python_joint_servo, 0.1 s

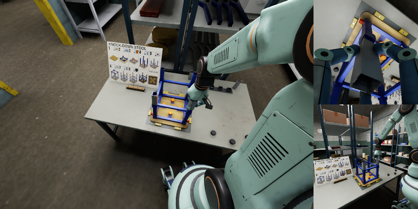R joints 11 4 128 2 39 -77, 338 -65 257, 1 -1 -100, 42 91 0, 27, tips 0 -19 145, 20 10 145, -20 10 145. Torso joints 267. Base. Camera 42 195 783, 54 -12 -84, -21 -98 0
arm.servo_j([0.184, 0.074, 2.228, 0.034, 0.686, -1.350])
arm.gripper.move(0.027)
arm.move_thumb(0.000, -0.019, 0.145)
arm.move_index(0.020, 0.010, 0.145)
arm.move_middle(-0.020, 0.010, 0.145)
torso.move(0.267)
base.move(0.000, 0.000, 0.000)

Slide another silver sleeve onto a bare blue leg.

arm.servo_j([0.182, 0.103, 2.247, 0.036, 0.635, -1.351])
arm.gripper.move(0.012)
arm.move_thumb(0.000, -0.014, 0.143)
arm.move_index(0.006, 0.006, 0.139)
arm.move_middle(-0.005, 0.006, 0.139)
